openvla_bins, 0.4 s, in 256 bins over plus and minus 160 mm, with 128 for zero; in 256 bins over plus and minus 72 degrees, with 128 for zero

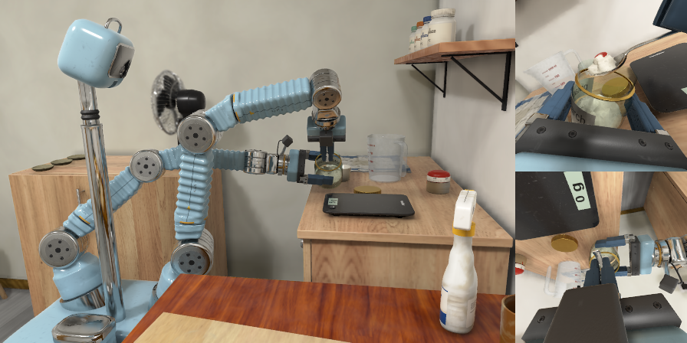R 190 -46 1097, 15 65 75, -98 0 20, 7. L 214 -8 1210, 99 9 -9, -13 74 -66, 83. Camera 341, -4 -97 -22

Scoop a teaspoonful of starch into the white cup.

126 127 120 129 128 128 0 128 128 128 128 128 128 198
